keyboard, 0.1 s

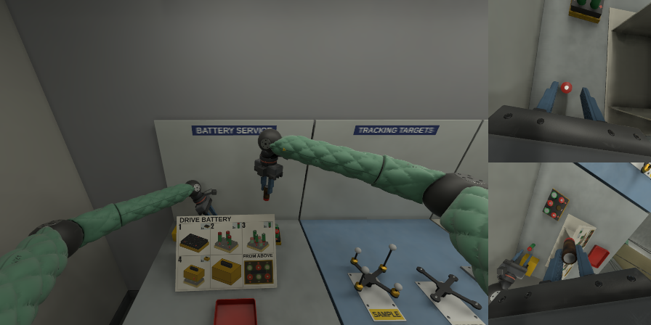R 94 403 632, 0 100 1, 65 1 -76, 25. L -168 682 778, 47 88 -4, -8 0 -100, 43. Base. Camera 788, 0 41 91, 100 0 0

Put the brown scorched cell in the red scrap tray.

R> a9 s21 x25
